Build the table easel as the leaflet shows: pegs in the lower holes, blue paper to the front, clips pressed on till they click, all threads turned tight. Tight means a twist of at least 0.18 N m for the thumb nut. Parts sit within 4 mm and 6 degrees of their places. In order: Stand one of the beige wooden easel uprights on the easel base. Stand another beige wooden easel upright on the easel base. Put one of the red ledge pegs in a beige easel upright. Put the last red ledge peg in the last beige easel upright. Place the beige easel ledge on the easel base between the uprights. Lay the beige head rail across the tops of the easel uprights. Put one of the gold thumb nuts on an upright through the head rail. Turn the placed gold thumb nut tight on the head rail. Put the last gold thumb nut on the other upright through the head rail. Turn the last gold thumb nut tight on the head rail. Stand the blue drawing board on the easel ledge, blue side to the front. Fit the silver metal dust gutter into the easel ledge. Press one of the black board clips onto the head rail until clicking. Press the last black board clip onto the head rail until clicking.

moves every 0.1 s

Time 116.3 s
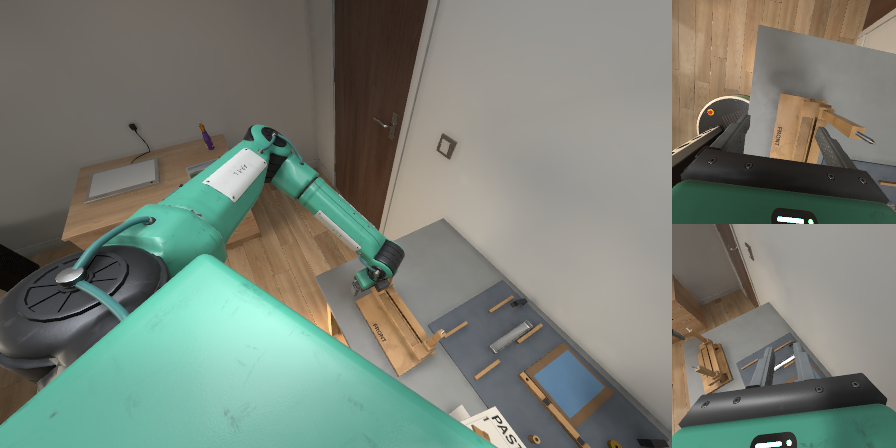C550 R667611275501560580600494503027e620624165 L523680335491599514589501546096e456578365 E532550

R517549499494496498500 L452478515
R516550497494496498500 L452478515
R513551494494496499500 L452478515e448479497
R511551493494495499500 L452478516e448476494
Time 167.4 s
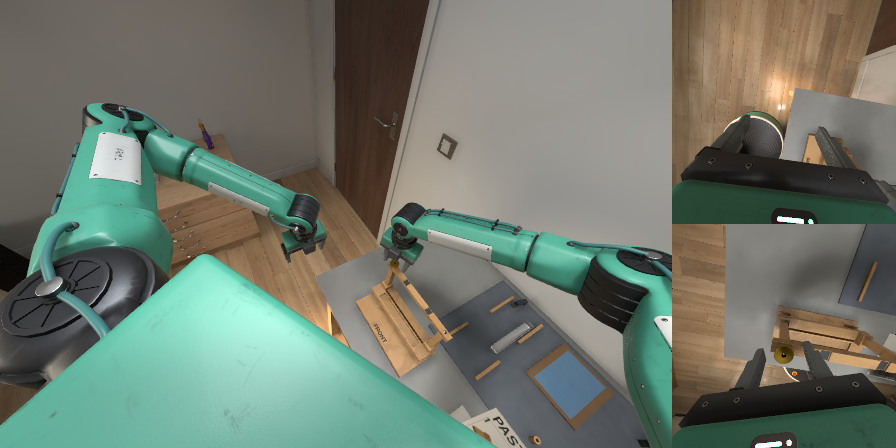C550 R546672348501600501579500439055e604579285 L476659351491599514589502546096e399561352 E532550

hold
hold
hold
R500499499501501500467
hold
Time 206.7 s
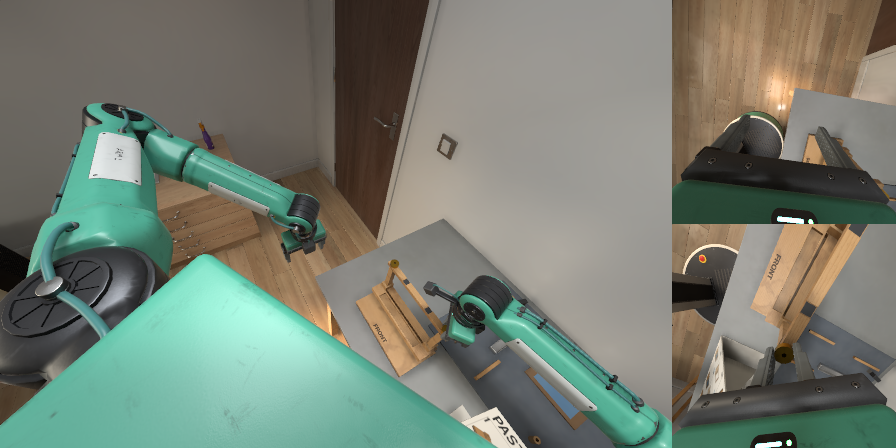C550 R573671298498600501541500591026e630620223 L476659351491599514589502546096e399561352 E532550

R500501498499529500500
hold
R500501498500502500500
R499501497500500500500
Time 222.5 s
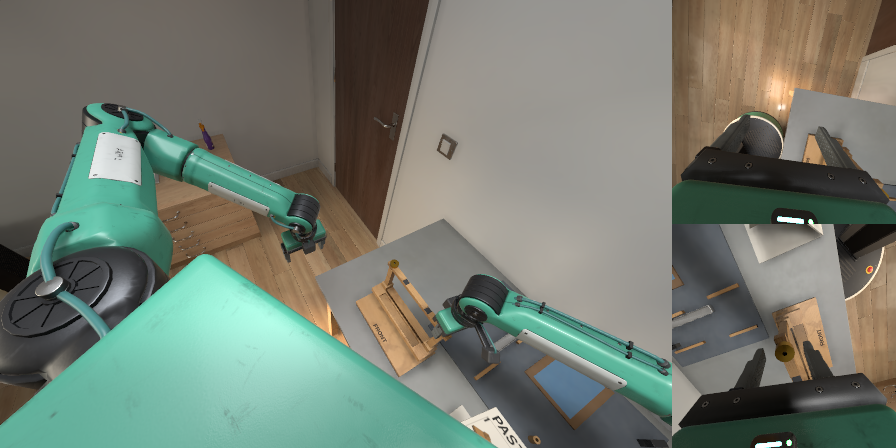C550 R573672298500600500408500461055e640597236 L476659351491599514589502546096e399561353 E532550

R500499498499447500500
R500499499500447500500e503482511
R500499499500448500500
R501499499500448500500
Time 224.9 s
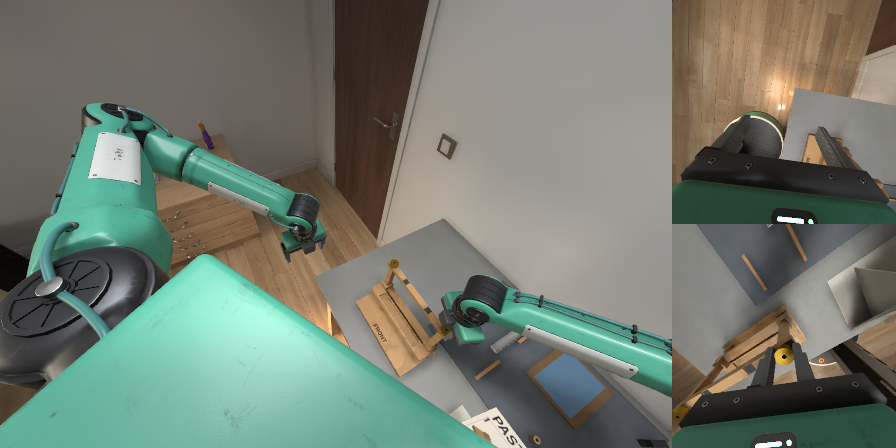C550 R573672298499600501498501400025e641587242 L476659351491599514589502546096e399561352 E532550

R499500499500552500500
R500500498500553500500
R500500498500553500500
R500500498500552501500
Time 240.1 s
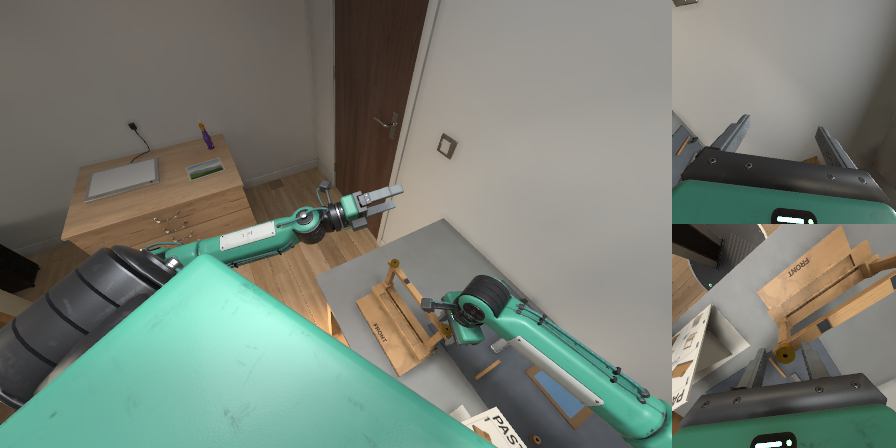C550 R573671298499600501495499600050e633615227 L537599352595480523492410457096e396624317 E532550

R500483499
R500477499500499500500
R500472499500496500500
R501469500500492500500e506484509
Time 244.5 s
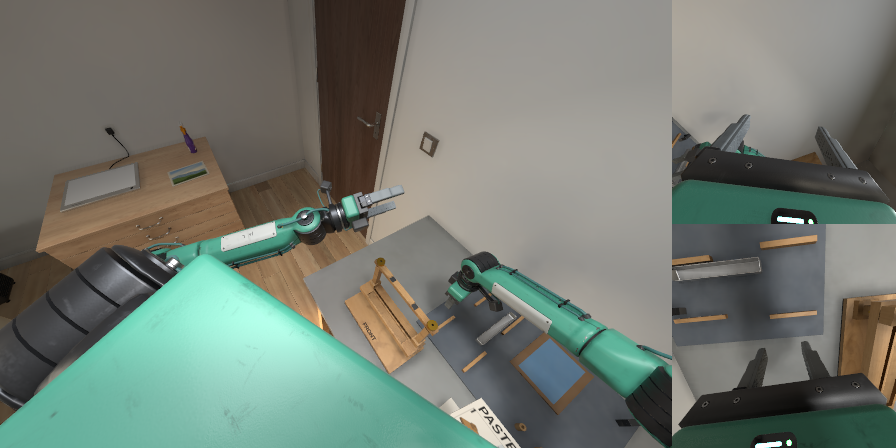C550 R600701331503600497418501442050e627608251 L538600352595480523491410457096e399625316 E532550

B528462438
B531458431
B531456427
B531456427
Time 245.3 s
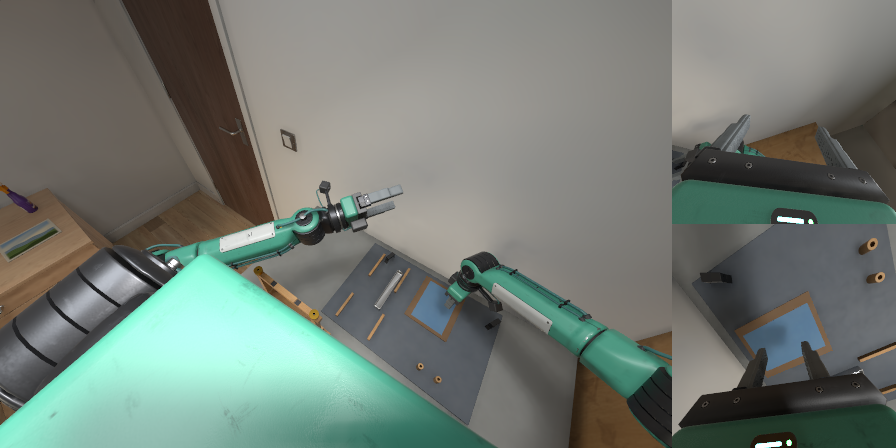C550 R598701330502600497418500443050e624608251 L536600352595480523492410457096e394625315 E532550

B514481469
B508490483
hold
R496498499500500499500
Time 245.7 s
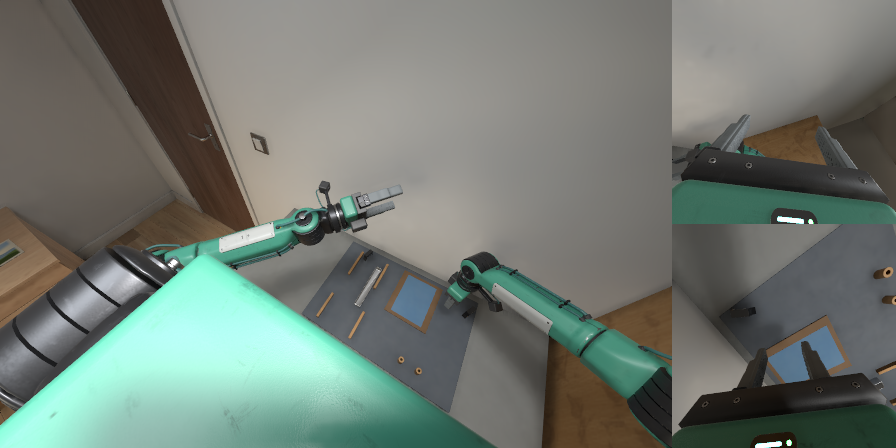C550 R597701330502600498418500443050e623608251 L536600352595480523492410457096e394625316 E532550

hold
hold
hold
R503500499
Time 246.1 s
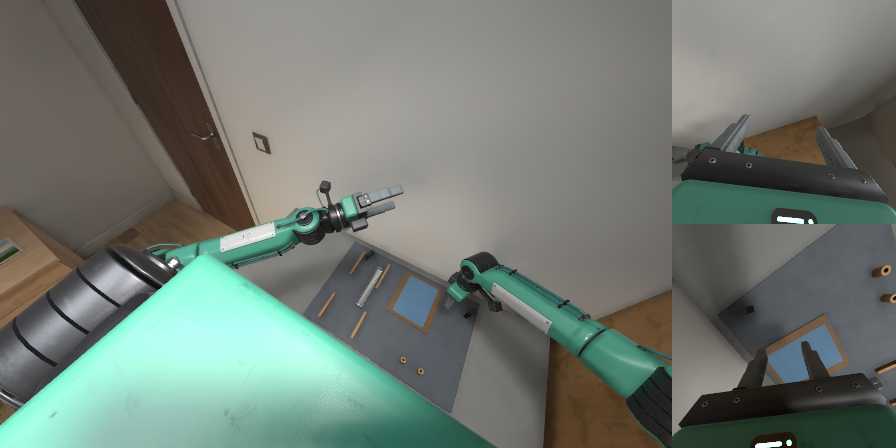C550 R598701330503600498418501443050e625608251 L537600352595480523492410457096e396625316 E532550

hold
hold
hold
hold
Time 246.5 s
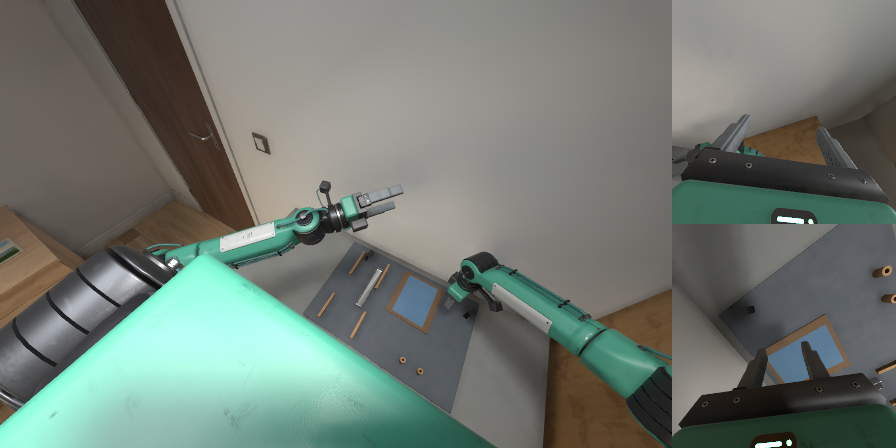C550 R598701330503600498418501443050e625608251 L537600352595480523492410457096e396625316 E532550

R500502499500498500500 L500502499499499501460
R500506499500496500500 L499505499498498503460
R500512499500493500500 L497510500496496505460
R500518500500489500500 L496516502494494507481
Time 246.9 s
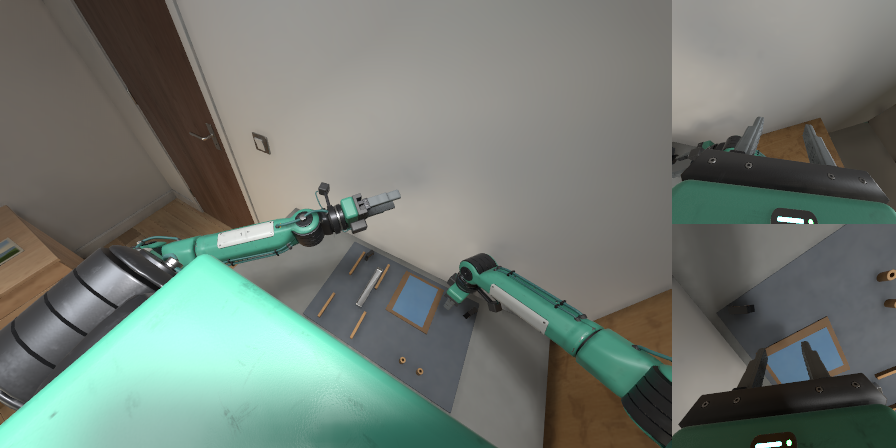C550 R598704331503600497422501438050e623609252 L536602352595485527497409460051e393620320 E532550

R499523500500486500500 L497523504492492510500
R498526500500484500500 L498528506491491512500
R499525500500485500500 L501531507490491513500
R499520500500487500500 L504532506489492513500
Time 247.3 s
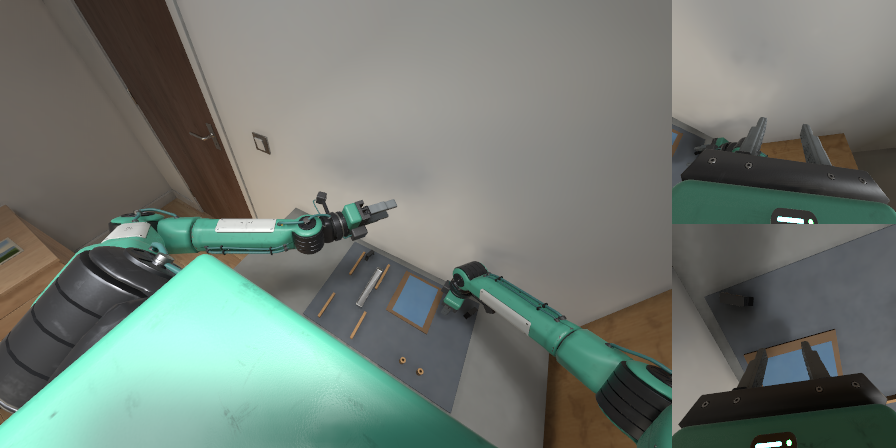C550 R598715331503600498437500422050e618613254 L536614355592505539516405473050e393607331 E532550

R500513499500491500500 L506533505490492513500
R500508498500494500500 L508533504490492513500
R501503498 L510533503489492513500
L511534502488493512500
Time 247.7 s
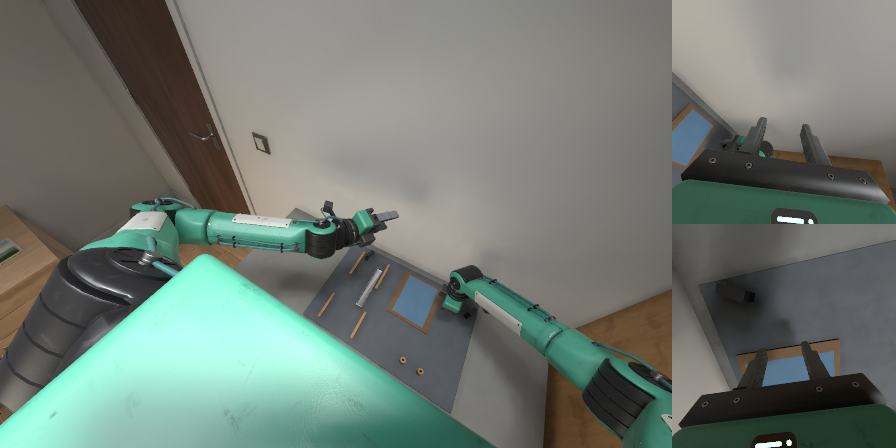C550 R598720331503600498445500416050e615615255 L539629358583528547536407491050e401607338 E532550

L512534501488493512500
L512534502488493512500
L512534501488493512500
L512534501488493512500e533507511
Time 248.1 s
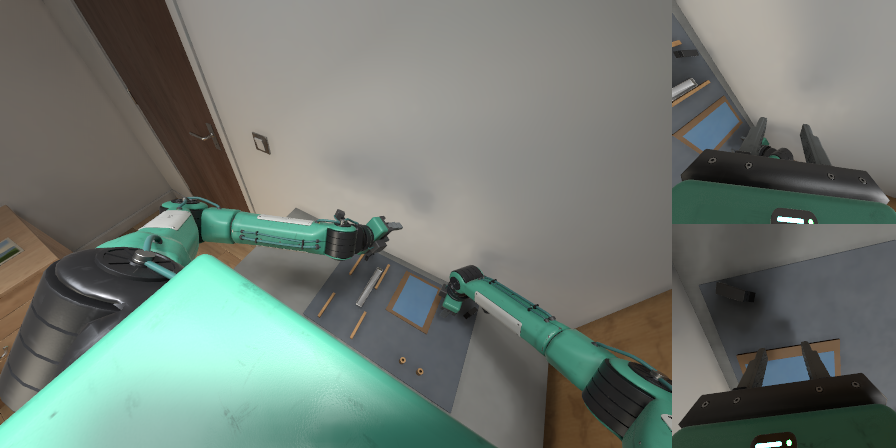C550 R598720331503600498445500416050e615615255 L544645359571551548552416512050e413610342 E532550

L512533500488492511500e533506510
L511533500488492511500e533508507
L510533499487492511500
L510534499487492511500
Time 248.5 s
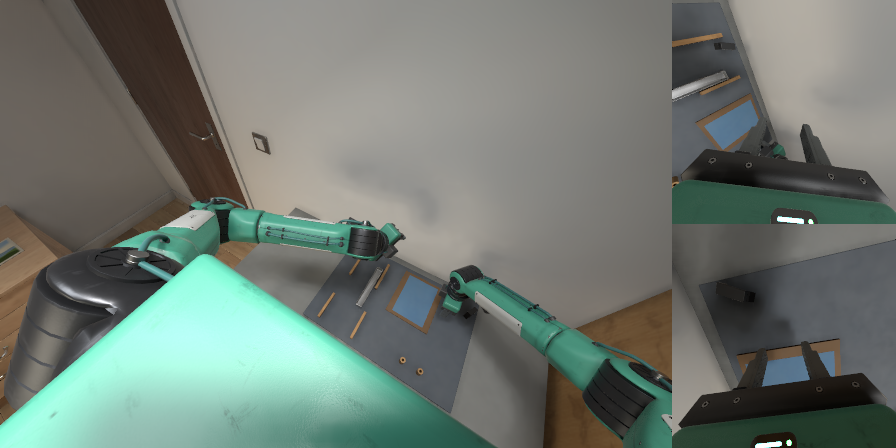C550 R598720331503600498445500416050e615615255 L549660359556570544563430533050e426614345 E532550

L509534499488492511500
L508534498488492511500
L507535498488492511500
L506536497488492510500
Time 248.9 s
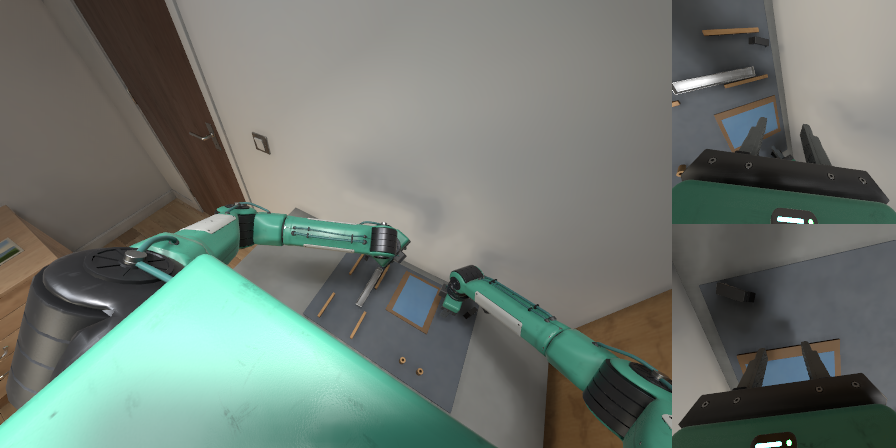C550 R598720331503600498445500416050e615615255 L553675359538586535568449553050e439618345 E532550

L506537497488491510500
L505538496488491511500
L504539496489491511500
L503541496489491510500
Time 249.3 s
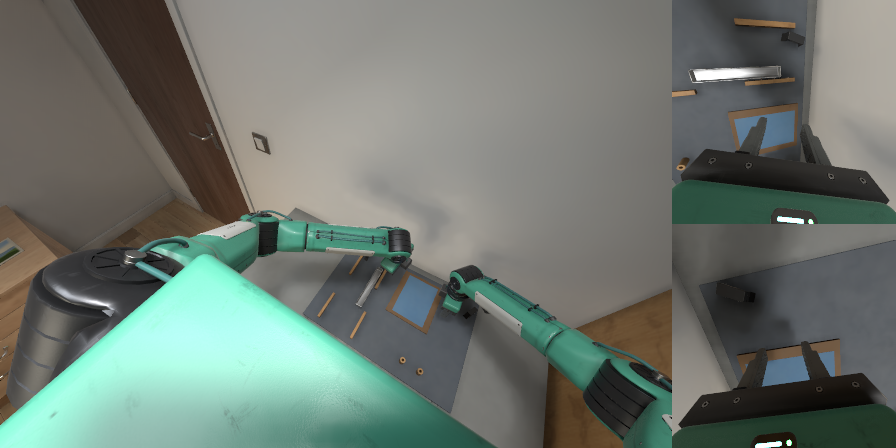C550 R598719331503600498445500416050e615615255 L555690358522595524567468567050e453623342 E532550

L503543495489491510500
L503544495489491510500
L503541496490492509500
L503535497492493508500
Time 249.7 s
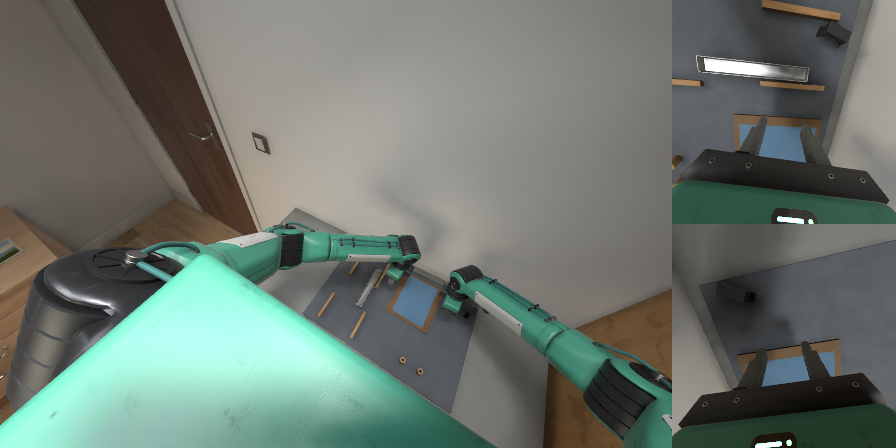C550 R597720331503600498445500416050e615615255 L557712357503600508559492580050e468627335 E532550

L502524498495495506500
L501514499497497503500
L499506500
hold
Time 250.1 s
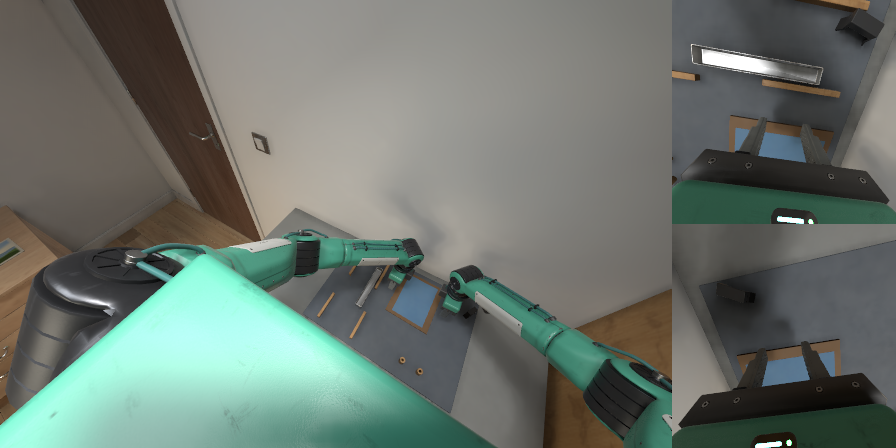C550 R597720331503600498445500416050e615615255 L557720357496600502555500583050e476628331 E532550

hold
hold
L500499499
hold
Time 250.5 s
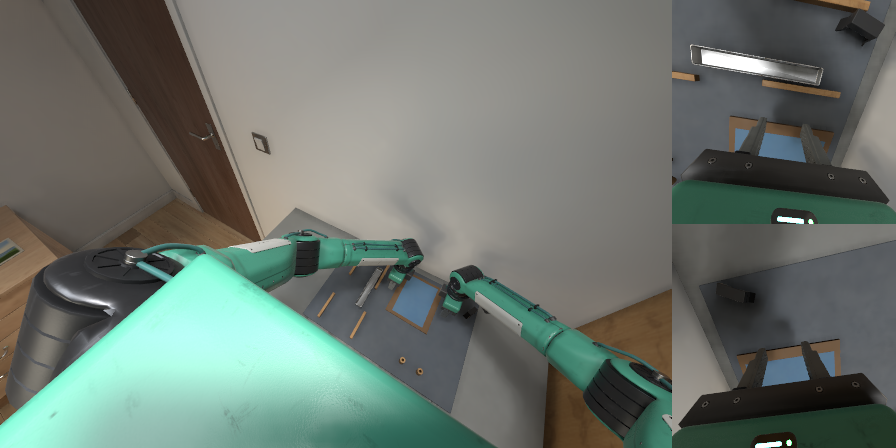C550 R597720331503600498445500416050e615615255 L557720357497600502555500583050e477628331 E532550

R499501499 L500501499
R499504499 L500505499
R499509499 L500512499
R499514499 L500517500
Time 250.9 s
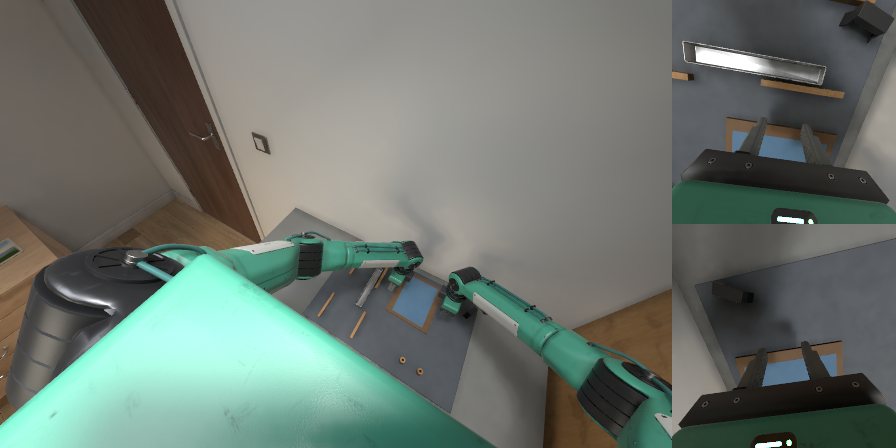C550 R597722331503600498445500416050e614616255 L558723356497600502555500583050e479629330 E532550

R499517499 L500519500
R499517499 L500516499
R499515499 L499513499
R499512499501500500500 L500509498
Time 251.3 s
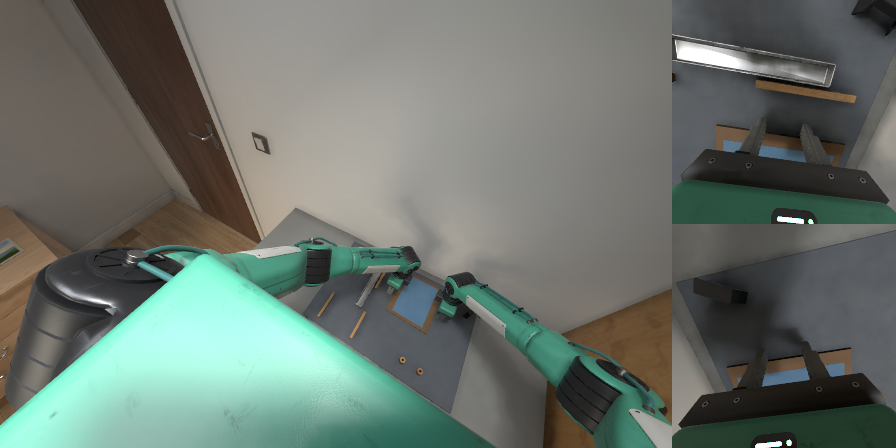C550 R597730331503600498445500416050e608620257 L558731357497600502555500583050e484630326 E532550

R498509499 L502506497
R497505500 L505502496
R496502502e490499509 L506500495
R495500503e492498509 L506500495
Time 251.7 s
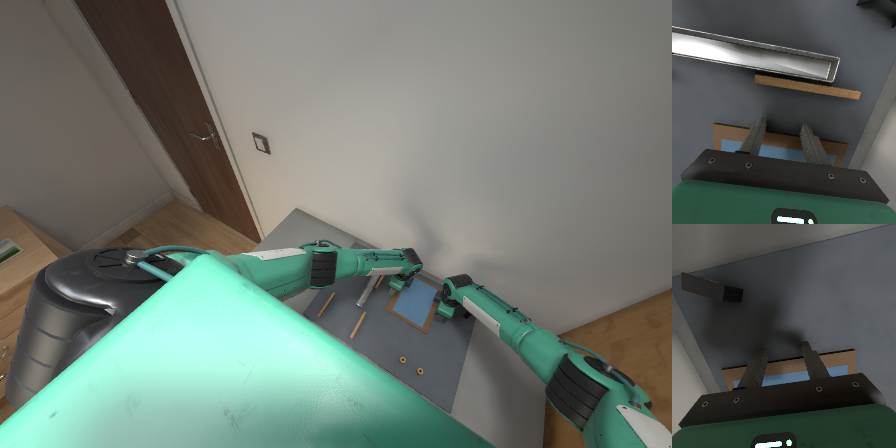C550 R597733331503600498445500416050e605621259 L560732356496600502555500583050e488629324 E532550

R493500504 L504501496
R493500504
hold
hold
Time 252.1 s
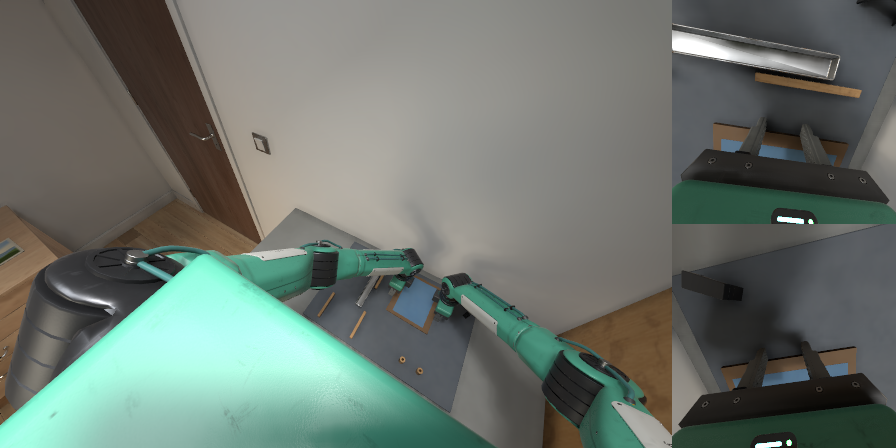C550 R596733332504600497445500416050e604621260 L560732356496600503555500583050e488629324 E532550

R493499504 L503499497
R493496504 L503497497
R493492503 L503492497
R493487502501499501500 L503487495
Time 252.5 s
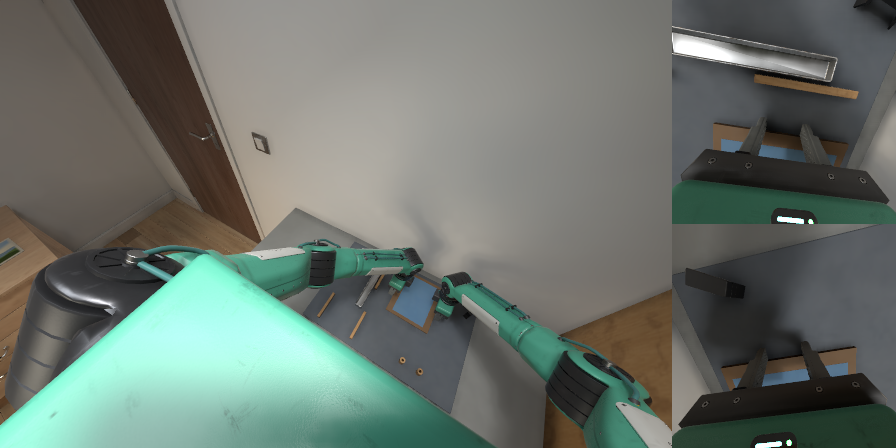C550 R596731332504600497445500416050e605620259 L559731356495600503555500583050e486629324 E532550

R494484502501498501500 L503483494499499498500
R494482503501497502500 L503482493499497498500
R495483504501494502500 L502483490499494498500e492498507
R496486506501490502500 L500486487499491499500
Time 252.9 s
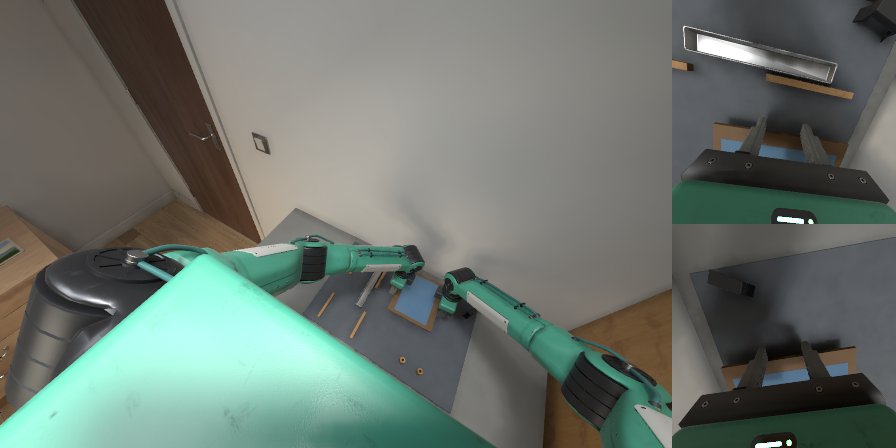C550 R596725333504600497451500413050e609618258 L558725354495600502549500587050e481629328 E532550

R496489507501487501500 L498488484499488499500
R495491507501485501500 L497490481500485498500
R494492506501483502500 L496492478500484498500
R492493505501483502500 L496493477499484498500
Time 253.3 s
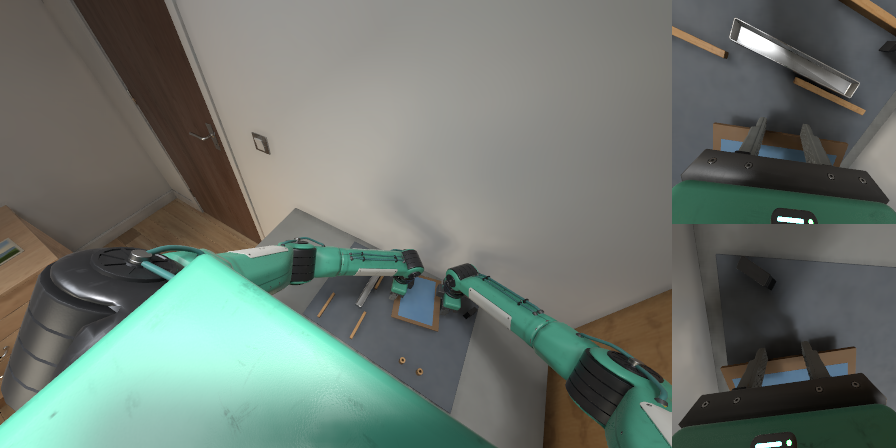C550 R597723335505600498469500405050e610615259 L556722348495600502532500595050e474632328 E532550

R492494505501484502500 L498493477499484498500
R491495505501483502500 L498494478499484498500
R490496504500483501500 L499495477499484499500
R489497504500483501500 L499496477500484499500
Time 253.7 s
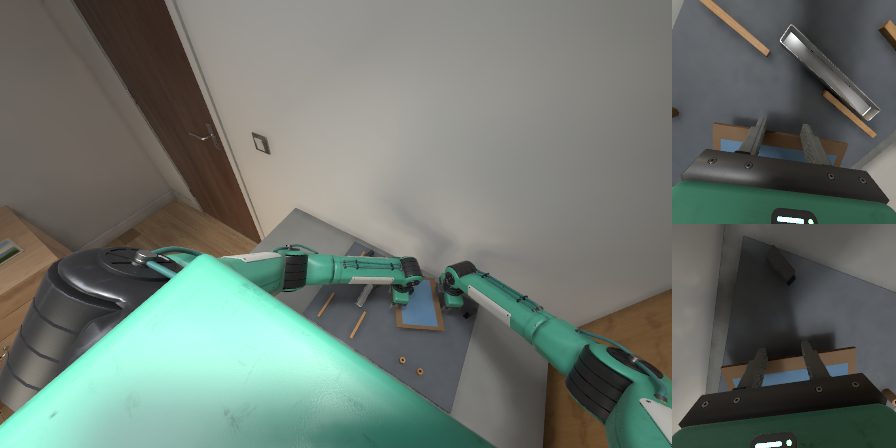C550 R596721337505600500496500400050e610614260 L553721338494600500505501600051e469636325 E532550

R489498504501483502500 L500496478500484498500
R488498503501483502500e496498506 L500496478500484498500
R487498502500484501500 L501496478500484498500
R487498503500483501500 L502497479500484498500
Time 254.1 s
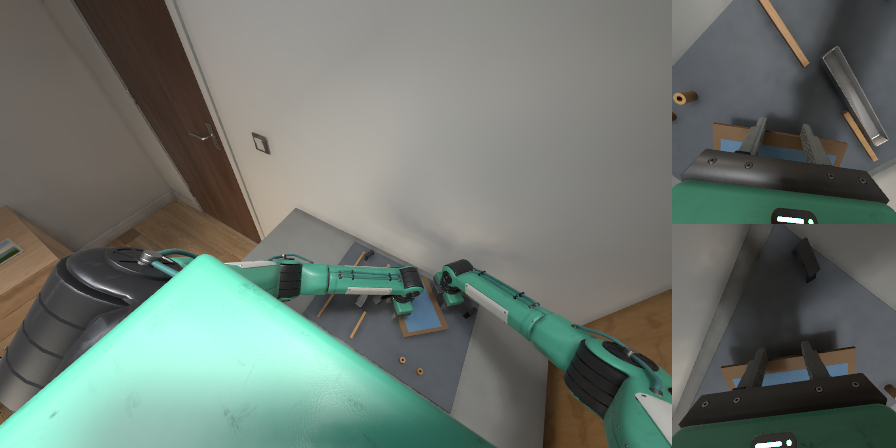C550 R594721339505600501520500402050e610613262 L551721329495600498481501598050e465640320 E532550

R486500502500483502500 L502498479500484498500
R485501502500484502500 L503498480500484498500
R485501501500484501500 L504499481501484499500e501506490
R485501501500483501500 L504499481501484499500
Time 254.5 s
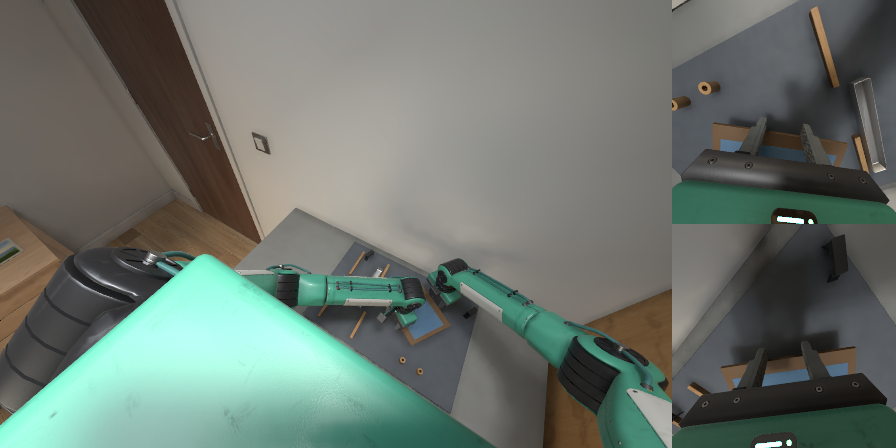C550 R591721340504600503543501410050e608613264 L551721320495600497458500591050e464643315 E532550

R484502501499483502500 L505500482500484498500
R484504500499484502500 L505501483500484498500
R484505500500484501500 L506502485501484499500
R485506500500484501500 L507504486501485499500
